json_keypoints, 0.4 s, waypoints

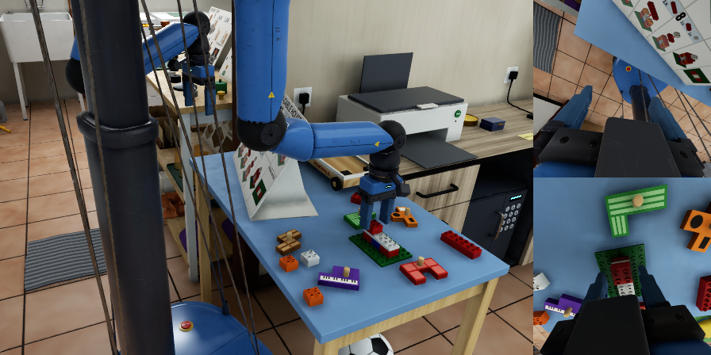R 369 -317 62, 0 -1 -100, 96 -26 0, 52. L 223 222 247, 0 0 -100, 0 -100 0, 94. Base. Camera -453 -792 631, 61 65 -45, 74 -67 3
{"right": {"points": [368.8, -316.4, 181.7, 334.2, -307.8, 61.7, 403.3, -326.6, 61.8]}, "left": {"points": [223.3, 221.5, 367.4, 223.3, 164.5, 247.4, 223.3, 278.5, 247.5]}, "base": [0.0, 0.0, 0.000]}

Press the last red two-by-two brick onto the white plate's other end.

{"right": {"points": [403.3, -278.6, 206.2, 372.0, -261.9, 86.1, 434.3, -297.2, 86.3]}, "left": {"points": [223.3, 221.5, 367.4, 223.2, 164.5, 247.4, 223.2, 278.5, 247.4]}, "base": [-0.1, 0.0, 0.000]}
